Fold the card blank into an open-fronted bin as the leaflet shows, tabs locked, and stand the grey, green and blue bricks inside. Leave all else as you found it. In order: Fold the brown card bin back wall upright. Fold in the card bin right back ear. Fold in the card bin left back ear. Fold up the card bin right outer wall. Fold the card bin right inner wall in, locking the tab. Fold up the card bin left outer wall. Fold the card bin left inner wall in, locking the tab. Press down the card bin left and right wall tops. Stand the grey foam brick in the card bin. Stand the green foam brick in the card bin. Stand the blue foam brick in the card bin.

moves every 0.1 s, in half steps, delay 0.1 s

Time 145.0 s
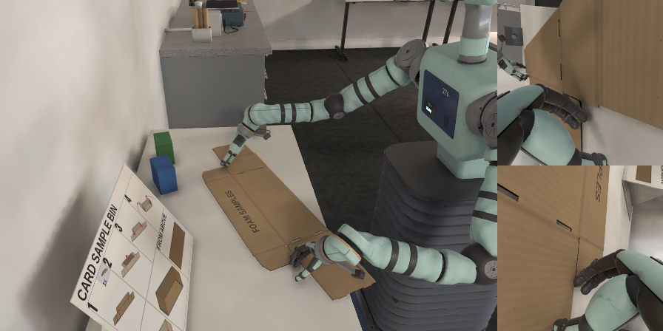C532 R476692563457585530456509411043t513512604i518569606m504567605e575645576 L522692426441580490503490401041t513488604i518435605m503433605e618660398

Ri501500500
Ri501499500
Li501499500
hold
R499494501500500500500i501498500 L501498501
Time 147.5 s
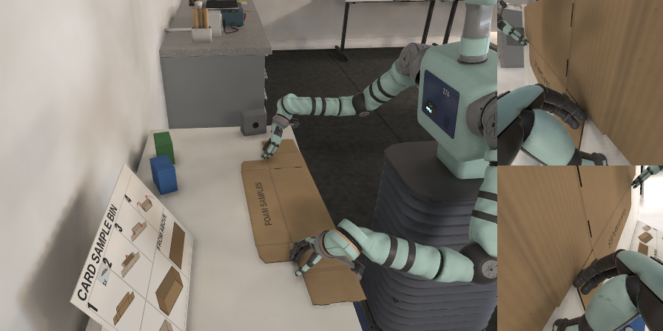C532 R512692577441581509498510400042t513512604i518566605m504567605e606654600 L523692431441580490504490401042t513488604i518433605m503433605e618662399

R524502504
hold
R503502500i501501500
hold
R503496500i502502500e499504496 L499496501
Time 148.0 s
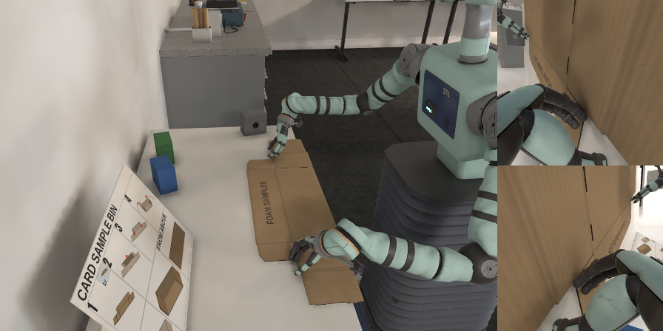C532 R516692577440580506504510401041t513512604i518565605m504567605e611654602 L522692431441580490504491401042t513488604i518433605m503433605e617662400

R503476500i502502501 L499478501
R500460494500504497500 L506460511i500497500
R494458480499514490500i499500500 L525462542501500504500i499502500
R490466467496522484500 L542476571503500506500i499505499e527522527
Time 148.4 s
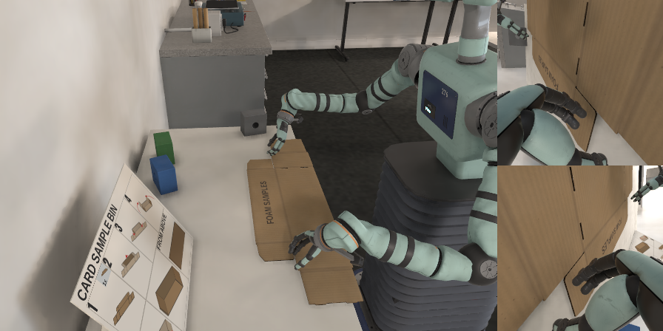C532 R516687576443582507501510400042t513512604i519567606m504567605e611653603 L523687433441580490504490401044t513488604i519428606m503433605e617661398

R489480460493526482500 L549488586504500507500e534530542
R486490458493528482500 L551498591504500507500i499503500e537530548
R484494459493530482500 L551502591504500507500e540530554
R484494459493530479500 L551502591504500507500e540528559
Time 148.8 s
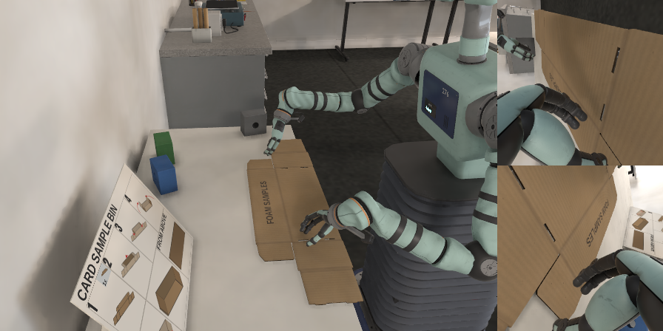C532 R513684568457589514482506402042t513512604i518567605m504567605e605651602 L534685452437577491505493400042t513488604i518433605m503433605e624666406

R486494458493528479500 L551502591506500506500e541524561
R486494458493528482500 L551502591506500506500e541520561
R487494459493530482500 L551502591504500507500e534512542
R487494459492530480500 L551502591504500507500e525506528
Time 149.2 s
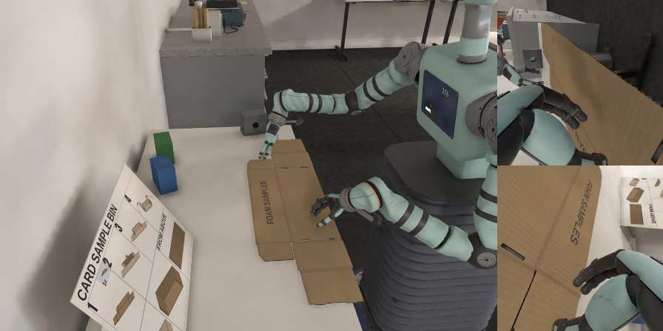C532 R510684559475595517461506408042t513512604i518567605m504567605e597651597 L544686473433574494506496400042t513488604i517434606m503433605e634672419

R484494459494528480500 L551502591506502508500e516504516
R484494459494528480500 L545508582504502507500e506502508
R484494459493530482500 L528520559e499502507
R487494459493530482500 L513526535e493500501
